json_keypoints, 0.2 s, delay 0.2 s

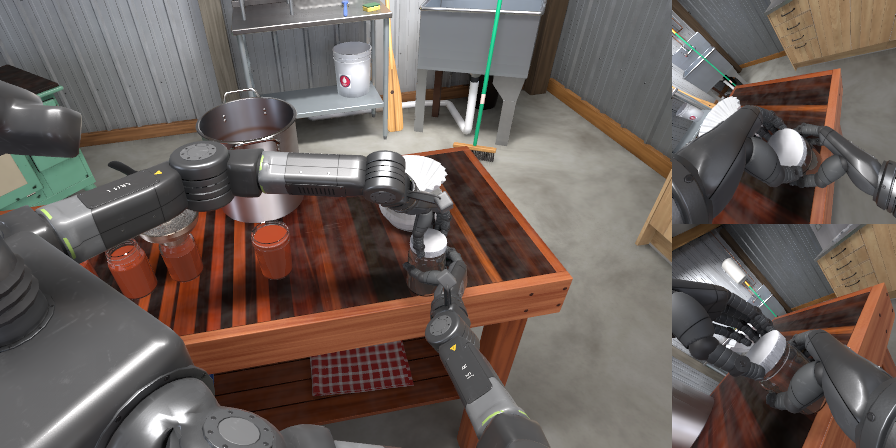R 602 -124 74, 38 90 -21, 92 -39 1, 67, tips 15 6 124, 22 88 125, 5 89 126, -12 90 122, -27 89 109. L 597 -136 132, -1 -12 -99, -99 12 0, 62, tips 18 -10 125, 21 -86 125, 3 -88 125, -13 -82 122, -28 -83 109. Camera -33 -400 736, 60 48 -64, 58 -81 -6
{"right": {"points": [555.9, -231.9, 98.6, 561.5, -107.0, 73.1, 641.8, -140.7, 74.1], "thumb": [15.2, 6.4, 124.1], "index": [21.5, 87.7, 125.2], "middle": [5.0, 89.2, 125.6], "ring": [-12.0, 90.1, 121.7], "little": [-27.1, 89.0, 109.2]}, "left": {"points": [599.1, -122.0, 251.1, 556.5, -130.9, 131.9, 638.4, -140.7, 131.9], "thumb": [17.6, -9.6, 124.7], "index": [21.0, -86.0, 125.5], "middle": [3.4, -88.1, 125.0], "ring": [-12.6, -82.5, 121.8], "little": [-27.6, -83.0, 108.9]}}

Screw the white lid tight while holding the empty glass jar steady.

{"right": {"points": [555.2, -231.8, 96.3, 567.4, -109.7, 70.9, 634.0, -137.5, 71.6], "thumb": [16.2, 55.4, 111.1], "index": [19.9, 62.1, 122.5], "middle": [4.9, 74.9, 123.8], "ring": [-11.9, 82.3, 121.7], "little": [-27.7, 88.5, 109.0]}, "left": {"points": [603.8, -123.5, 250.6, 568.5, -113.9, 131.4, 621.9, -155.1, 131.4], "thumb": [14.6, -45.0, 116.7], "index": [21.0, -66.4, 123.5], "middle": [4.6, -76.1, 124.0], "ring": [-11.7, -78.0, 121.4], "little": [-27.7, -83.0, 108.8]}}
